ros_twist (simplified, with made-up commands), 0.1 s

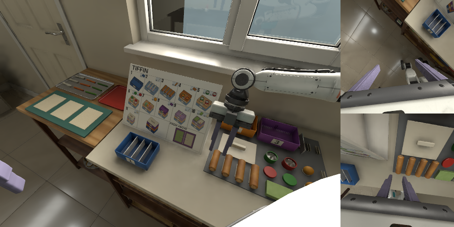R 356 -319 107, -24 29 -93, -76 -64 -1, 37. L 362 251 295, 0 0 -100, 0 -100 0, 128. Base. Head -24 44. Camera 145 -33 585, 66 -29 -70, -41 -91 0

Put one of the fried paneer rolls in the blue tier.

right_twist: {linear: {x: -0.127, y: -0.196, z: -0.046}, angular: {x: 0.17, y: 0.18, z: 0.00}}
right_gripper: {position: 0.037}
left_twist: {linear: {x: 0.000, y: 0.000, z: 0.000}, angular: {x: 0.00, y: 0.00, z: 0.00}}
left_gripper: {position: 0.128}
cmd_vel: {linear: {x: 0.000, y: 0.000}, angular: {z: 0.00}}
head: {pan: 0.00, tilt: 0.00}
